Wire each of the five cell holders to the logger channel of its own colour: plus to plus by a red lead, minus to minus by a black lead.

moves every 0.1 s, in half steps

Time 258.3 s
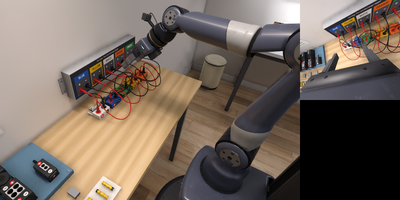C542 R487595406440577518548517586079e585539339

done
